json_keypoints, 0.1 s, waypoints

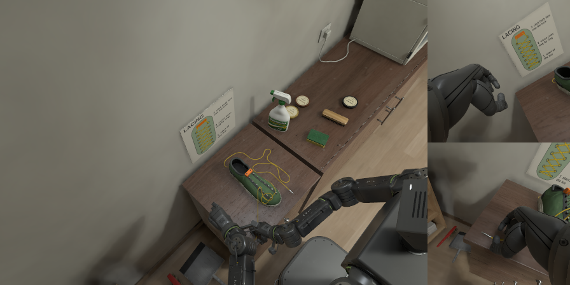R 395 186 25, 3 37 -93, 100 -8 0, 6, tips 15 26 91, 15 53 92, 6 37 62, -8 34 55, -18 32 50. L 533 240 251, 43 -21 -88, -90 0 -44, 5, tips 15 -27 91, 15 -52 92, 5 -36 62, -8 -34 55, -18 -33 50. Base. Camera 256 398 1295, 41 -29 -86, -71 -70 -10
{"right": {"points": [391.1, 140.8, 135.8, 382.0, 186.6, 24.6, 407.8, 184.7, 24.7], "thumb": [14.7, 26.4, 90.7], "index": [14.7, 53.0, 92.0], "middle": [5.6, 36.9, 61.9], "ring": [-8.3, 34.0, 55.5], "little": [-17.8, 32.3, 49.9]}, "left": {"points": [481.5, 264.8, 356.6, 522.0, 239.6, 245.8, 544.3, 239.6, 256.8], "thumb": [14.6, -26.8, 90.8], "index": [15.0, -52.0, 91.9], "middle": [5.0, -36.4, 62.1], "ring": [-7.9, -33.8, 55.3], "little": [-17.8, -32.6, 49.8]}, "base": [0.0, 0.0, 0.000]}

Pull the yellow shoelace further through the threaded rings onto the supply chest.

{"right": {"points": [392.3, 140.6, 134.9, 382.6, 187.3, 24.0, 408.7, 185.5, 24.1], "thumb": [14.7, 26.5, 90.8], "index": [14.6, 53.1, 92.0], "middle": [5.6, 36.9, 62.0], "ring": [-8.4, 34.0, 54.8], "little": [-17.2, 32.3, 49.4]}, "left": {"points": [481.3, 265.6, 356.5, 521.8, 239.3, 245.8, 544.9, 239.2, 257.3], "thumb": [14.7, -26.7, 90.8], "index": [14.8, -52.3, 91.9], "middle": [4.8, -36.7, 61.8], "little": [-17.7, -33.0, 48.1]}, "base": [0.0, 0.2, 0.000]}
